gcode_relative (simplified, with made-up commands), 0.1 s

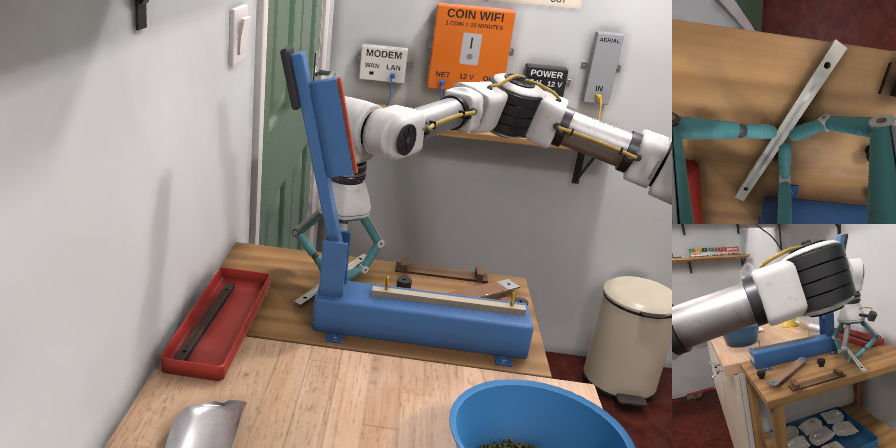R 693 59 -21, 0 0 -100, -97 23 0, 14, tips 0 -16 167, 10 7 166, -10 7 167. Camera 439 1080 545, 23 -89 -39, -96 -28 8

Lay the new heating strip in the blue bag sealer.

G91 G1 X-0.3 Y0.4 Z4.0 A0.0 B0.0 C0.0 S0.5
